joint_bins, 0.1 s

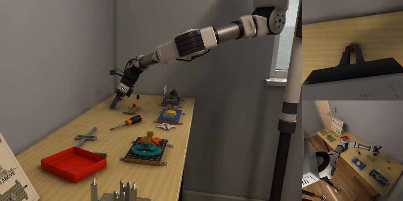R joints -56 76 106 86 133 60 -70, 865 157 16, 45 21 -87, 42 -91 -1, 16. Torso joints 622. Base. Camera 108 1233 350, 45 -87 -23, -89 -46 3

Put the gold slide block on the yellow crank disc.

125 130 127 134 127 131 127 0 128 128 128 128
